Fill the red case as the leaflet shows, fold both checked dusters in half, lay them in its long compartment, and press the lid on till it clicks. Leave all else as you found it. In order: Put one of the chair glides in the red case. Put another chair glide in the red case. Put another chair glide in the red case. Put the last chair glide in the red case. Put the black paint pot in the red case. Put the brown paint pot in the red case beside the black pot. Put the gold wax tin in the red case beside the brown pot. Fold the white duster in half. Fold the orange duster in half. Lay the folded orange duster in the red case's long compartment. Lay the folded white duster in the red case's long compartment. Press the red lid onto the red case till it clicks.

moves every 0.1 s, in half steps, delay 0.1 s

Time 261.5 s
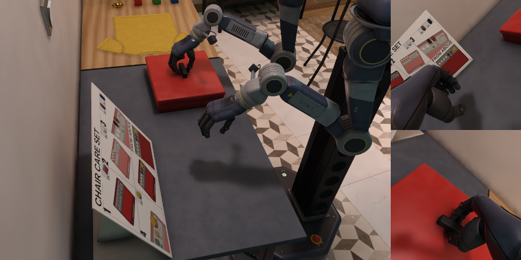C543 R493694542500600501403501477036t515520624i523570624m506572625r490542559l478541553e586675538 L519681446489599500599511500030t515476624i521431625m504431626r487430622l473428609e615674435

R502468500t500492500i500517499m499513499l500500503
R501442506t500504501i500501501m500498501r500499505l500500503
R499428512t500508500i500492501m501492501r500500502l500500502
R494424527498502502500t500507500i500490501r500500502
R490428545497502505500
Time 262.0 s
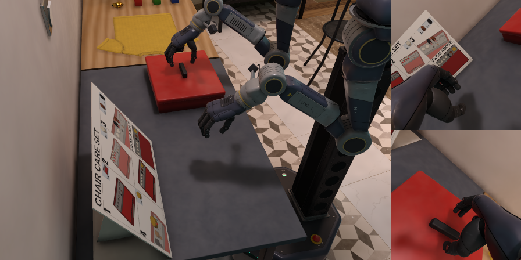C543 R492681544500600501403500477056t515512624i523583625m506582625r490541565l478540558e576674541 L519681446489599500599511500030t515476624i521431625m504431626r487430622l473428609e615674435

R489436561496504507500m500498500l500500501
R489448563496504507500
R494470540
R499490512l501499501
R502498500
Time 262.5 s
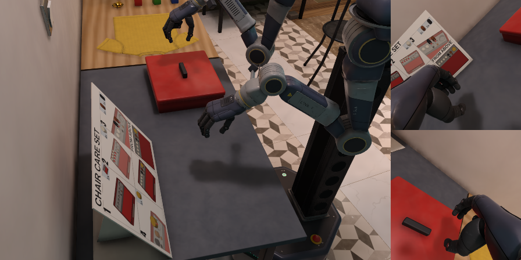C543 R489668557495600498402495480050t515514624i523580625m507579625r490541566l478540559e565673545 L519681446489599500599511500030t515476624i521431625m504431626r487430622l473428609e616674435

hold
hold
hold
hold
hold
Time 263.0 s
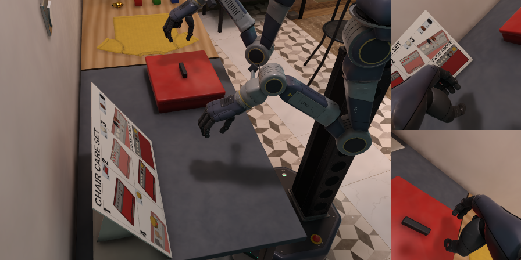C543 R489667557495600498402495480050t515514624i523580625m507579625r490541566l479539560e565673545 L519681446489599500599511500030t515476624i521431625m504431626r487430622l473428609e616674435

hold
hold
hold
hold
hold
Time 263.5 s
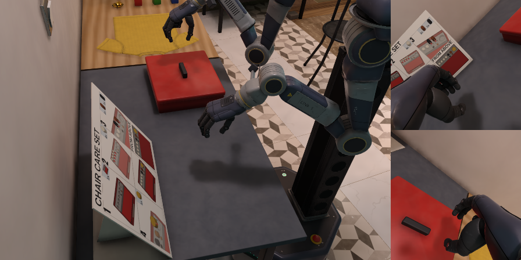C543 R489668557495600498402495480050t515514624i523580625m507579625r490541566l479539560e565673545 L519681446489599500599511500030t515476624i521431625m504431626r487430622l473428609e616674435

done
